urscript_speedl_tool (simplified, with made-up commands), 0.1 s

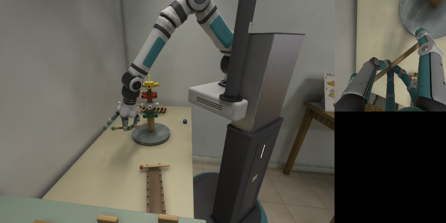R -208 402 705, -24 96 14, 62 27 -74, 6, tips 0 -10 146, 89 -29 145, 6 10 146, -6 10 145, -94 -31 144. Base. Camera 576, 0 41 91, 100 0 0

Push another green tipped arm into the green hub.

speedl(in_tool([0.091, -0.161, 0.003, 0.16, 0.10, -0.23]), a=5)
rq_move(224)
set_thumb([0.000, 0.000, 0.000])
set_index([0.000, 0.000, 0.000])
set_middle([0.000, 0.000, 0.000])
set_ring([0.000, 0.000, 0.000])
set_little([0.000, 0.000, 0.000])
set_base([0.000, 0.000, 0.00])
